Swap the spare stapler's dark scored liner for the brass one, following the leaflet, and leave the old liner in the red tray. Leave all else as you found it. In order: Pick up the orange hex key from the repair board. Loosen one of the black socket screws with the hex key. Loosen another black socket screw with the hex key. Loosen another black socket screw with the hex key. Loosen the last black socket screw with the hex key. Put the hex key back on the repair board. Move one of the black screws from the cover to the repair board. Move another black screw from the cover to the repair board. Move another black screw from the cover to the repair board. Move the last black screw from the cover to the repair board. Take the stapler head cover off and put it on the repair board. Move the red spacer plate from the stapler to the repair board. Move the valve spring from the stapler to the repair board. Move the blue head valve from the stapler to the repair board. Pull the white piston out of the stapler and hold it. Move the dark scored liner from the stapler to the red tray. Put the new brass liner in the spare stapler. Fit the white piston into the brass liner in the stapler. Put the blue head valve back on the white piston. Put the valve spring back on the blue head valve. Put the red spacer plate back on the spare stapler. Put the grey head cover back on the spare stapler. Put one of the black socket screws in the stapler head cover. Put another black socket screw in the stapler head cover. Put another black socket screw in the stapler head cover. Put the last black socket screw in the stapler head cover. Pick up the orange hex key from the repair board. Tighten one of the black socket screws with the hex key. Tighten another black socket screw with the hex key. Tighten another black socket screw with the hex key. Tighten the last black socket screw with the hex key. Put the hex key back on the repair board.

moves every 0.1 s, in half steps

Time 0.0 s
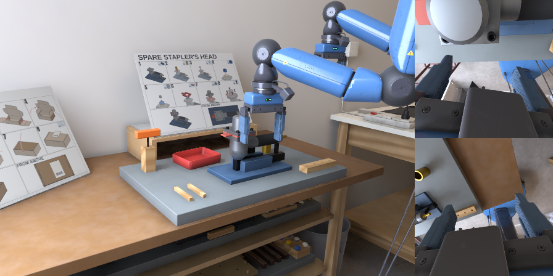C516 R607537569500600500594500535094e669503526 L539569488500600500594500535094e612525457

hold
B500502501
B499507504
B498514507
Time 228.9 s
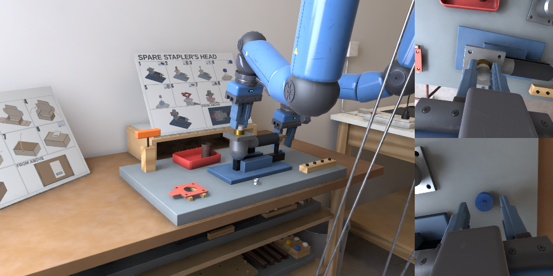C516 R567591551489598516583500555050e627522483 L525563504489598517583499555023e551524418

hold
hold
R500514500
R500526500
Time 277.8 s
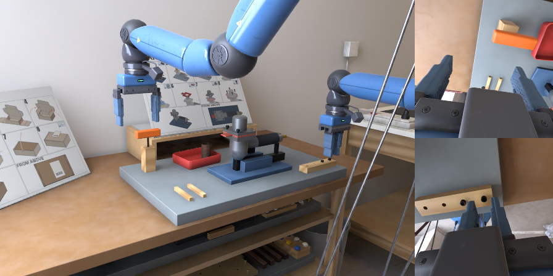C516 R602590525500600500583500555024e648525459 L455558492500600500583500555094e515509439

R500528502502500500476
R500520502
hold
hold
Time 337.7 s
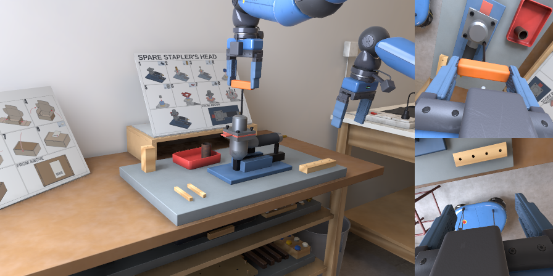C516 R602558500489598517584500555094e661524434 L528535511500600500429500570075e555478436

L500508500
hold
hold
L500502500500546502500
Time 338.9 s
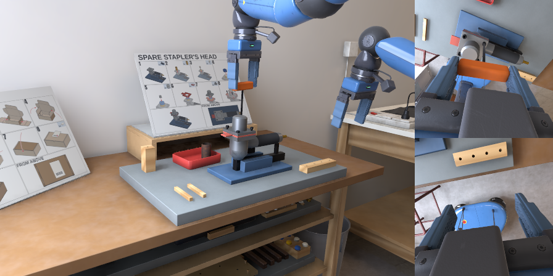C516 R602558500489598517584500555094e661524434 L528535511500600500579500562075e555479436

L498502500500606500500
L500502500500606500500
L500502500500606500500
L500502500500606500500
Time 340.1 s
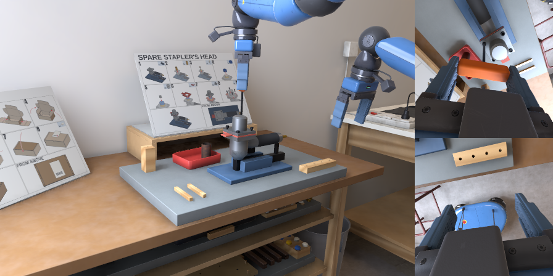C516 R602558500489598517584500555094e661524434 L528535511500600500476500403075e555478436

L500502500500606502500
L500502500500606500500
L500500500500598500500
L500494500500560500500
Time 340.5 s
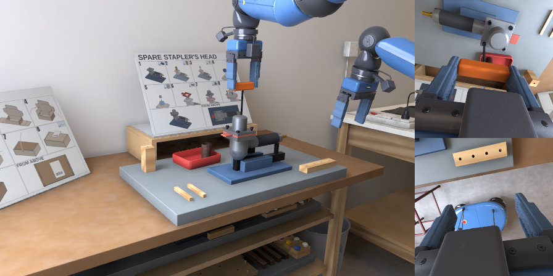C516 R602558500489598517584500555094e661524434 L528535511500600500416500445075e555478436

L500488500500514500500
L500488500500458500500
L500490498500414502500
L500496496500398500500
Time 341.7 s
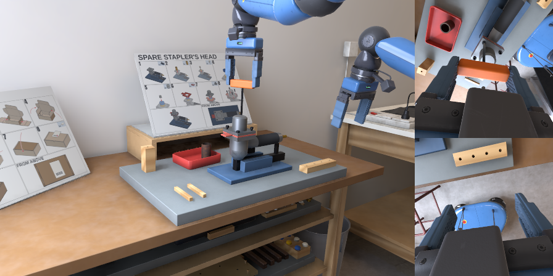C516 R602558500489598517584500555094e661524434 L528534511500600500586499449075e555478436

L500500500500394500500
L500500500500394500500
L502498500500396500500
L502498498500396500500
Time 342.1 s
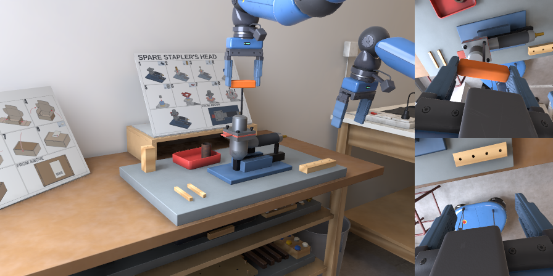C516 R602558500489598517584500555094e661524434 L528534511500600500596500529075e555478436

L502498498500396500500
L500500500500396500500
L500500500500394500500
L500498500502394500500
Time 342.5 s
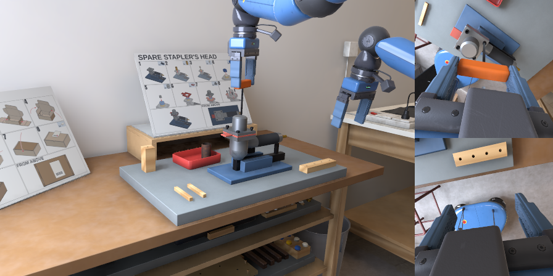C516 R602558500489598517584500555094e661524434 L528534511500600500545500589075e555478436

L500498500502396500500
L500498500500396500500
L502500500500394500500
L502500500500396500500
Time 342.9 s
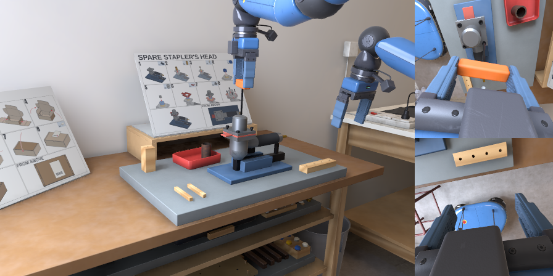C516 R602558500489598517584500555094e661524434 L528534511500600500466500594075e555479436

L500500500500396500500
L500498500500394500500
L500498500502402500500
L500502500502440500500
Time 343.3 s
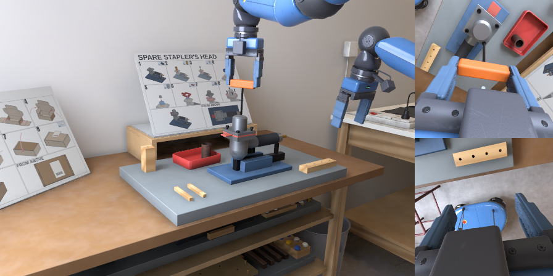C516 R602558500489598517584500555094e661524434 L528534511500600501411499546075e556479436

L500508500
L500508500
L500508500500500500500
hold
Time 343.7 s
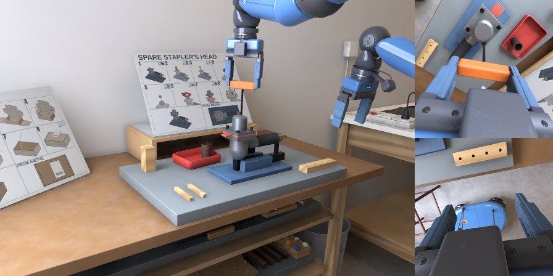C516 R602558500489598517584500555094e661524434 L528535511500600501410499543075e555478436

hold
hold
hold
L500502500500546500500
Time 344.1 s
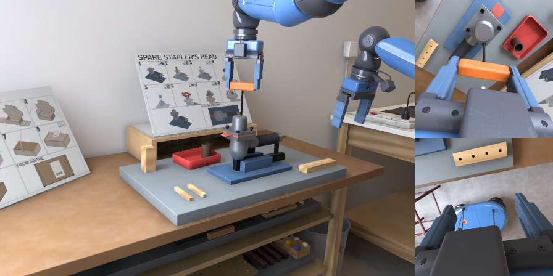C516 R602558500489598517584500555094e661524434 L528535511500600500412500547075e555478436

L500502500500592502500
L500502498500604502500
L500502498500604500500
L498502500500606500500
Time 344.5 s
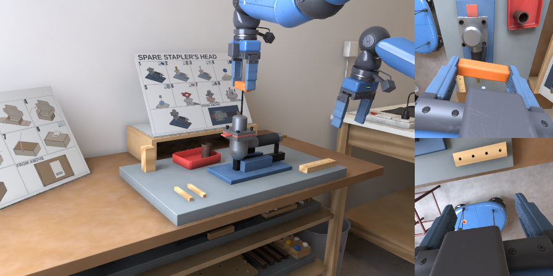C516 R602558500489598517584500555094e661524434 L528535511500600500473499596075e556479436

L498502500500606500500
L498502500500606500500
L500502500500604500500
L500502500500604500500
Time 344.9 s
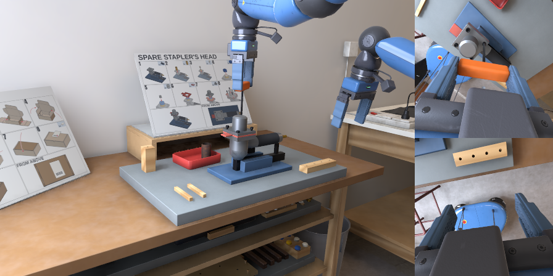C516 R602558500489598517584500555094e661524434 L528535511500600500551499586075e555478436

L500502500500606500500
L500502500500606500500
L500502500500604500500
L500502500500604500500
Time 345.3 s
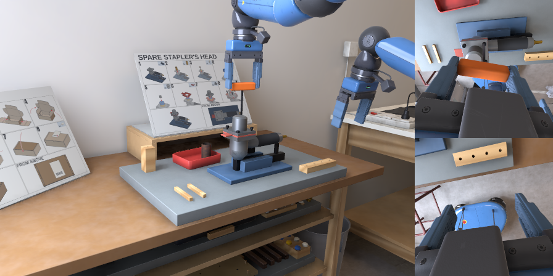C516 R602558500489598517584500555094e661524434 L528535511501600500598499521075e555478436

L500502500500606500500
L500502500500606500500
L500502500500604500500
L500502500500604500500
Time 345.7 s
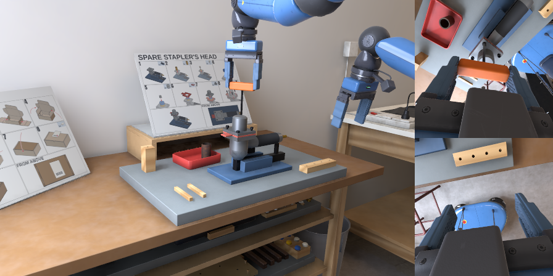C516 R602558500489598517584500555094e661524434 L527535511501600500583499444075e555478436

L500502500500604502500
L500502500500606502500
L500502500500606500500
L500502500500606500500
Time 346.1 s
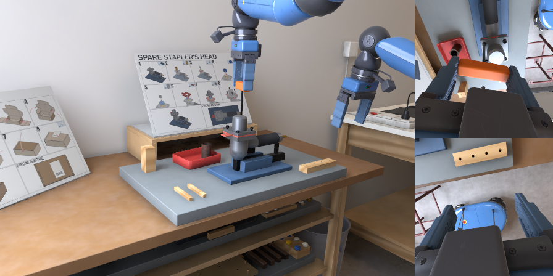C516 R602558500489598517584500555094e661524434 L528535511500600500515500401075e555477436

L500502500500604500500
L500502500500604502500
L500502500500606502500
L500502500500604502500
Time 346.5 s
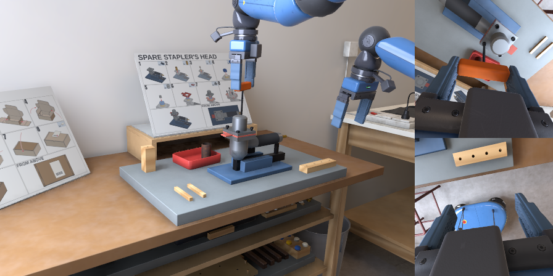C516 R602558500489598517584500555094e661524434 L528535511500600500439500421075e555478436

L500500500500598500500
L498494500500560500500
L498488500500512500500
L500486500500458500500
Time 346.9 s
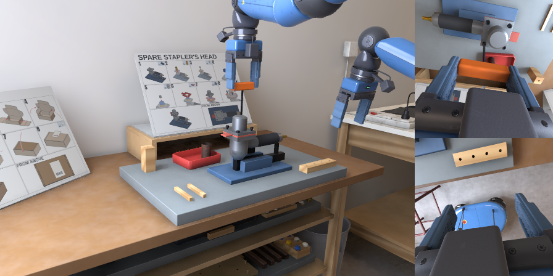C516 R602558500489598517584500555094e661524434 L528535511500600500418500443075e555478436

L500488498500414502500
L502498496500398502500
L502500498500396500500
L500498500500396500500
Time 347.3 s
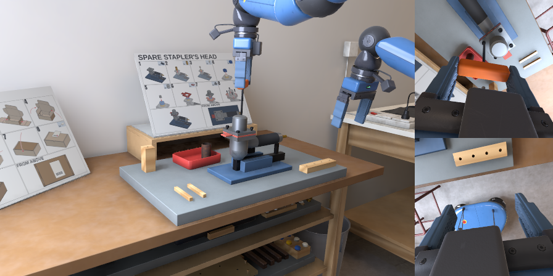C516 R602558500489598517584500555094e661524434 L528534511499600500482500402075e555478436

L498500500500394500500
L498500500500394498500
L500498500500396498500
L502498498500396500500
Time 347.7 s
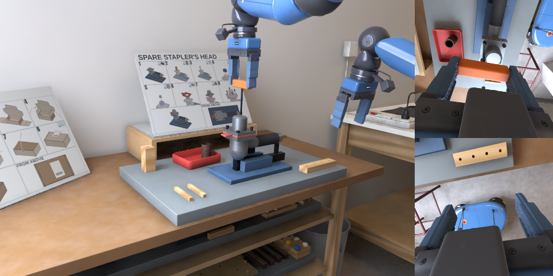C516 R602558500489598517584500555094e661524434 L527534511500600500559500420075e555477436

L502500498500396500500
L502500498500396500500
L500498498500394500500
L502500500500394500500
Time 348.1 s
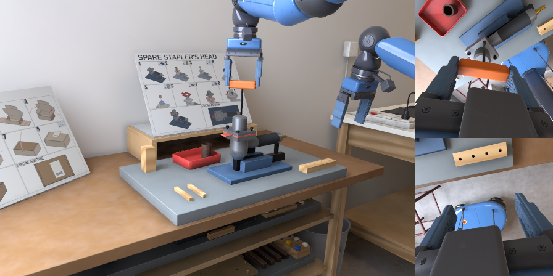C516 R602558500489598517584500555094e661524434 L527534511500600500599500488075e555478436

L500500500500396500500
L500498500500396498500
L500498500500394500500
L502500500500396500500
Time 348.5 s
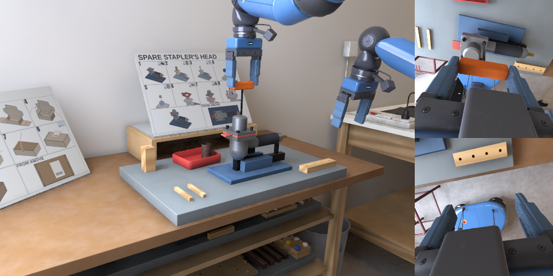C516 R602558500489598517584500555094e661524434 L528534511500600500577500564075e555478436

L502500498500396500500
L500500498500394500500
L500500500500394500500
L500500500500396500500
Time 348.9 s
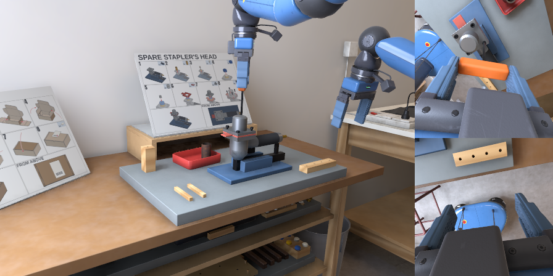C516 R602558500489598517584500555094e661524434 L528534511500600500506500600075e555478436

L500500500500396500500
L500500500500396500500
L500500500500394500500
L500500500500394500500
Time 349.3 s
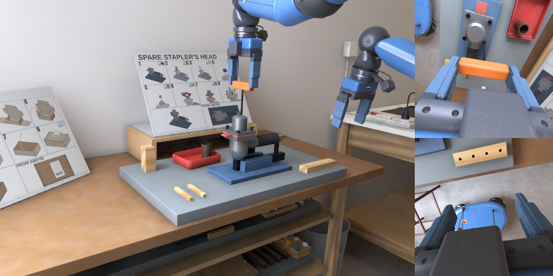C516 R602558500489598517584500555094e661524434 L528534511500600500432500573075e555478436

L500500500500402500500
L500504500500440500500
L500508500
L500512500500498502500
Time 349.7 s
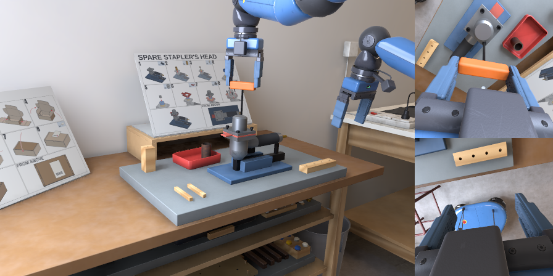C516 R602558500489598517584500555094e661524434 L528534511500600500410500543075e555478436

L500514500
L498512500500500500500
L498510500
hold
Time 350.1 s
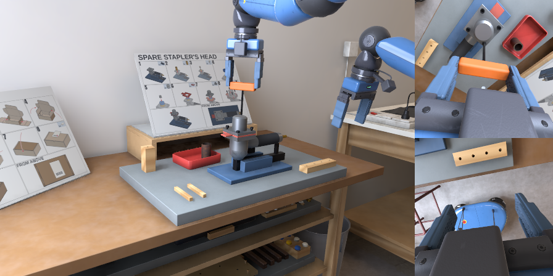C516 R602558500489598517584500555094e661524434 L528534511500600500410500543075e555478436

hold
L500510500500502500509
hold
L498514500
L498516500
L500514500500500500509
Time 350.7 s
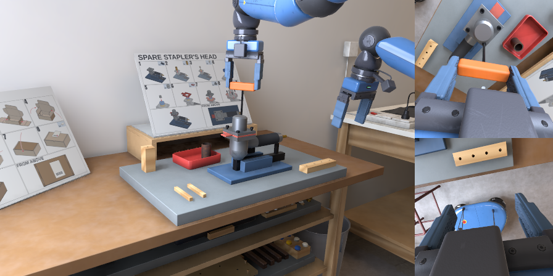C516 R602558500489598517584500555094e661524434 L528536511500600500410500543076e555478436

hold
hold
L500502498
hold
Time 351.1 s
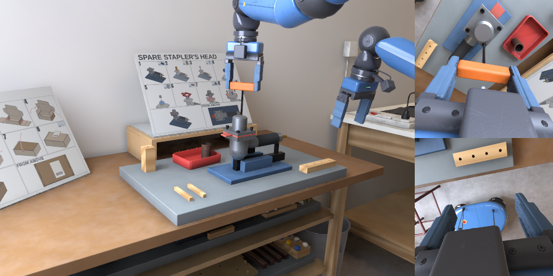C516 R602558500489598517584500555094e661524434 L528536511500600500410499543076e556479436

hold
hold
L500502500500500500490
hold
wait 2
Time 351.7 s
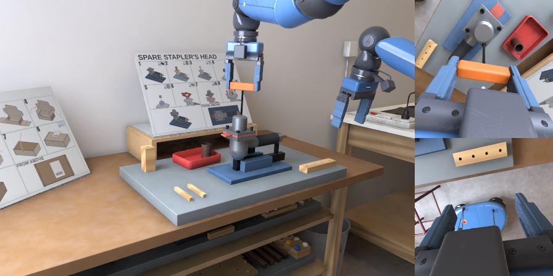C516 R602558500489598517584500555094e661524434 L528536511500600501410499543075e556479436

hold
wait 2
L500502500500508500500
L500502500500546500500
L500502500500586500500
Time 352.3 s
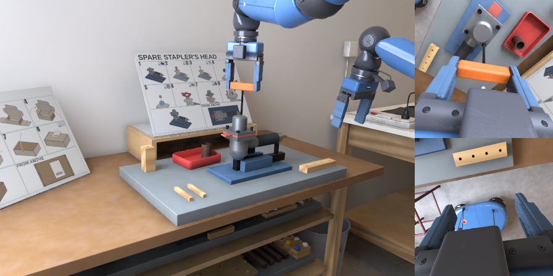C516 R602558500489598517584500555094e661524434 L528536511500600501417499556075e556479436

L500502500500602500500
L500502498500604500500
L500502498500606500500
L500502500498606500500
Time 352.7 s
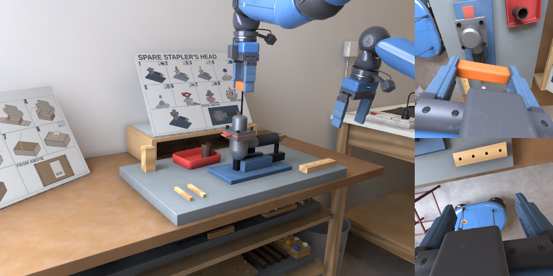C516 R602558500489598517584500555094e661524434 L528537511500600501482499598075e555479435

L500502500498606500500
L500502498500606500500
L498502498500606500500
L498502500500604500500
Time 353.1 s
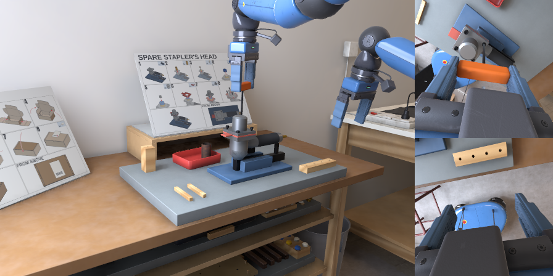C516 R602558500489598517584500555094e661524434 L528537511500600501560499580075e555479436

L500502500500604500500
L500502500500606502500
L500502500500606502500
L498502500498604500500
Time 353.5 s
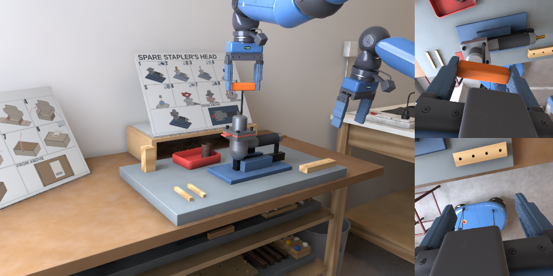C516 R602558500489598517584500555094e661524434 L528537511500600500599500511075e555479436

L498502500498604500500
L500502500500606500500
L500502500500606500500
L500502500500604500500
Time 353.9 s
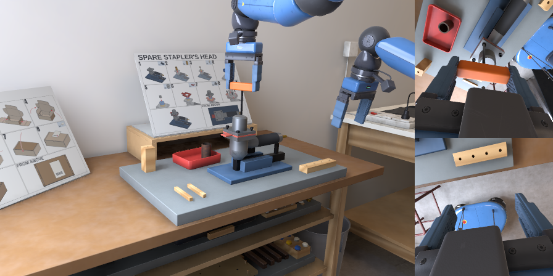C516 R602558500489598517584500555094e661524434 L527537511501600499576499435075e555477436

L500502500500604502500
L500502500500604502500
L500502500500604500500
L500502500500606500500
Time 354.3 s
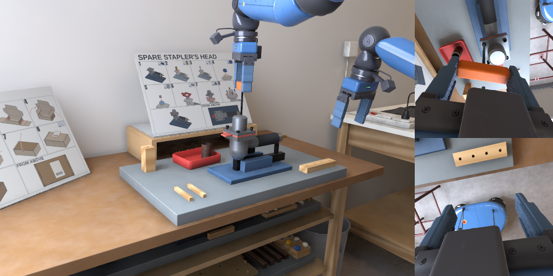C516 R602558500489598517584500555094e661524434 L528537511500600500506500400075e555477436

L500502500500606500500
L500502500500604500500
L500502500500606500500
L500502500500598500500
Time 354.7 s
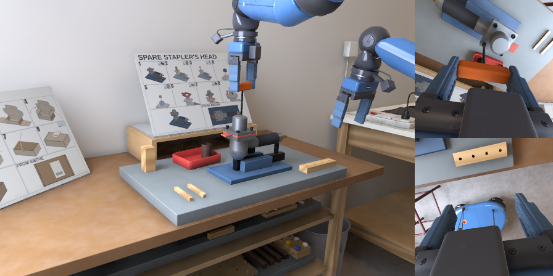C516 R602558500489598517584500555094e661524434 L528537511500600500431500428075e555477436

L500496498500558500500
L500488498500512500500
L500488500500458500500
L500494500500414500500
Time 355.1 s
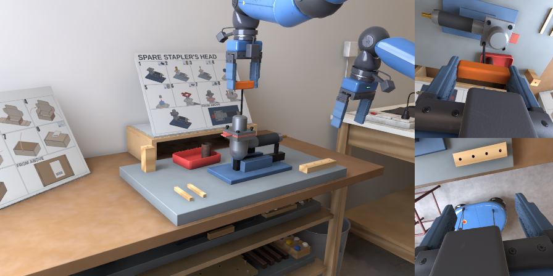C516 R602558500489598517584500555094e661524434 L527535511500600500423500436075e555478436

L500498498500398500500
L500498498500396500500
L500498500500396500500
L500498500500396500500
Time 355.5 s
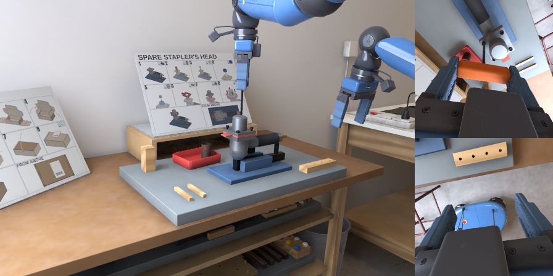C516 R602558500489598517584500555094e661524434 L527535511500600500493500400075e555478436

L500498500500396500500
L500500500500394500500
L500500498500394500500
L502498498500396500500
